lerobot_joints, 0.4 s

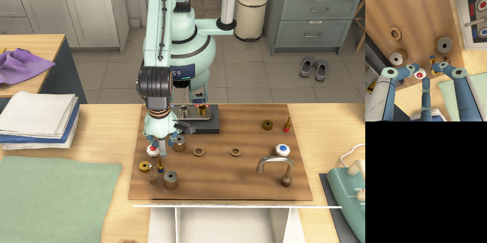R joints 2 41 68 0 64 53, 601 -23 969, -2 0 -100, 58 -82 -1, 31, tips 0 -24 146, 20 11 147, -20 11 146. Torso joints 276. Base. Camera 1221 68 1738, -68 -3 -73, -2 100 -3
{"j1.pos": 2.2, "j2.pos": 40.6, "j3.pos": 68.3, "j4.pos": 0.3, "j5.pos": 64.3, "j6.pos": 52.5, "grip.pos": 22, "thumb_x.pos": 0.0, "thumb_y.pos": -23.9, "thumb_z.pos": 146.2, "index_x.pos": 20.3, "index_y.pos": 11.4, "index_z.pos": 146.9, "middle_x.pos": -19.8, "middle_y.pos": 11.4, "middle_z.pos": 146.3, "t1.pos": 276.3, "forward.pos": 0.0, "left.pos": 0.0, "turn_left.pos": 0.0}

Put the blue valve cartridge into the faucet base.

{"j1.pos": 3.3, "j2.pos": 43.7, "j3.pos": 62.3, "j4.pos": 0.2, "j5.pos": 66.8, "j6.pos": 44.8, "grip.pos": 22, "thumb_x.pos": 0.0, "thumb_y.pos": -23.9, "thumb_z.pos": 146.2, "index_x.pos": 20.4, "index_y.pos": 12.1, "index_z.pos": 147.1, "middle_x.pos": -20.0, "middle_y.pos": 11.4, "middle_z.pos": 146.2, "t1.pos": 276.3, "forward.pos": 0.0, "left.pos": 0.0, "turn_left.pos": 0.0}
